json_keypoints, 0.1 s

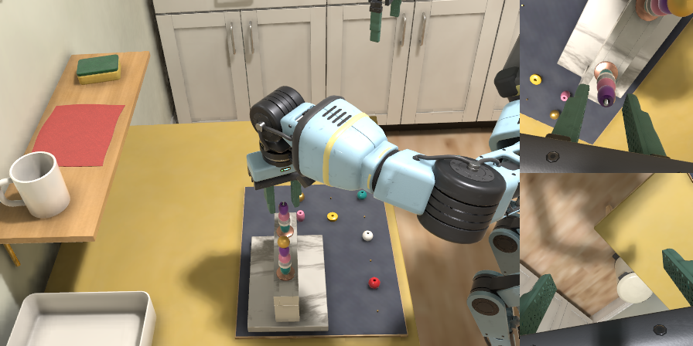R 499 -3 297, 0 0 -100, 0 100 0, 110. L 493 502 191, 1 0 -100, 68 73 0, 36. Camera 110 1140 974, 41 -60 -69, -86 -50 -7
{"right": {"points": [498.6, -3.0, 416.9, 498.7, -68.0, 296.9, 498.7, 62.0, 296.9]}, "left": {"points": [491.6, 502.1, 311.3, 511.9, 522.1, 191.4, 473.8, 481.2, 191.1]}}

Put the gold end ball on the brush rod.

{"right": {"points": [498.4, -3.3, 417.0, 498.5, -68.3, 297.0, 498.5, 61.7, 297.0]}, "left": {"points": [494.1, 491.3, 337.7, 511.8, 513.7, 217.8, 479.1, 468.3, 217.5]}}
